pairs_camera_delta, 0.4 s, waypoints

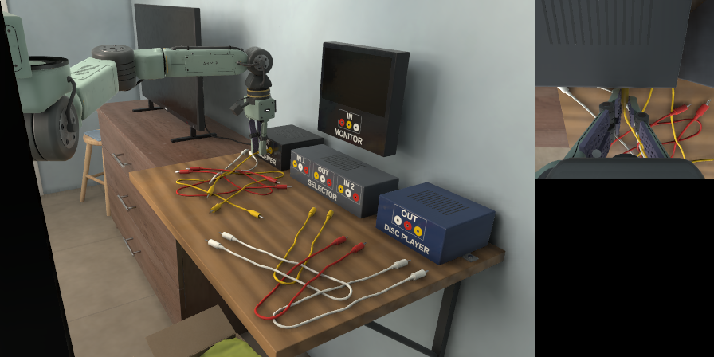R -20 -89 1258, 3 91 41, 52 34 -78, 11. Base. Camera 458, 2 -92 -38

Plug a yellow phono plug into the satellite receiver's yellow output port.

position x=+11 y=-1 z=+6 rotation rx=+0.7 ry=+0.4 rz=-1.0 grip=-11 | base forward=+0 left=+0 turn_left=+0.0
